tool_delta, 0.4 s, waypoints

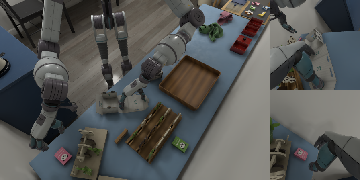R -374 712 208, -4 99 -12, -57 -12 -81, 70, tips 21 13 153, 30 103 154, 6 103 155. L -12 810 456, 7 97 -23, 92 3 39, 116, tips 23 11 151, 30 -121 155, 6 -130 154. Base. Camera 1631, 0 83 56, 100 0 0

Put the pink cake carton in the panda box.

R534527552514484503499t500500500i500500500m500500500 L501502508499500500497t502499500i499504501m500500500 B500500500
